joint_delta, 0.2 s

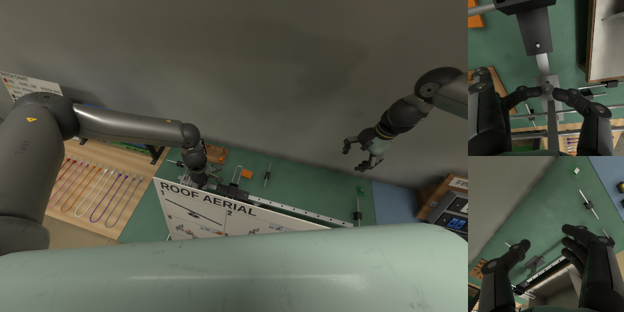R joints 97 80 -108 106 -79 -1 -94, 426 -478 284, 0 1 -100, -87 -50 0, 52, tips 0 -35 144, 23 34 146, 0 34 146, -23 34 146. L joints 81 24 -118 103 -60 -16 132, 429 101 135, 2 -1 -100, -82 58 -2, 14, tips 0 19 128, 23 -92 138, 0 -13 131, -23 -87 141. Torso joints 935. Base. Camera 123 -7 846, 52 -3 -85, -7 -100 0

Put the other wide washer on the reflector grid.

R500500500500500500501501t500500500i500499500m500500500r500500500 L494507500497513499487486t500497499i500500500m500505497r500496497 B500500500
